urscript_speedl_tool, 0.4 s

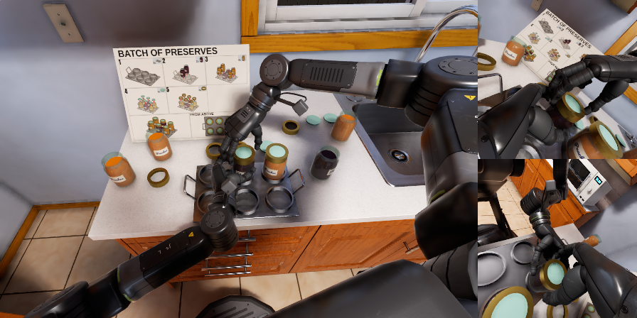R 12 457 408, 1 100 0, -84 1 -55, 76, tips 15 1 124, 23 92 126, 7 92 125, -10 40 66, -21 39 60. L 8 498 402, 64 28 72, 75 0 -66, 59, tips 16 -10 124, 24 -84 126, 7 -84 125, -10 -43 56, -22 -42 51. Base. Head -20 50. Camera 567, 0 76 64, 100 0 0

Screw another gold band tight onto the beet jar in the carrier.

speedl(in_tool([-0.001, 0.003, -0.001, -0.01, 0.01, -2.01]), a=5) # right
rq_move(54) # right
set_thumb([0.000, 0.000, 0.000]) # right
set_index([0.000, 0.000, 0.000]) # right
set_middle([0.000, 0.000, 0.000]) # right
set_ring([0.000, 0.000, 0.000]) # right
set_little([0.000, 0.000, 0.000]) # right
speedl(in_tool([0.000, 0.000, 0.000, 0.00, 0.00, 0.00]), a=5) # left
rq_move(137) # left
set_thumb([0.000, 0.000, 0.000]) # left
set_index([0.000, 0.000, 0.000]) # left
set_middle([0.000, 0.000, 0.000]) # left
set_ring([0.000, 0.000, 0.000]) # left
set_little([0.000, 0.000, 0.000]) # left
set_base([0.000, 0.000, 0.000])
set_head([0.00, 0.00])
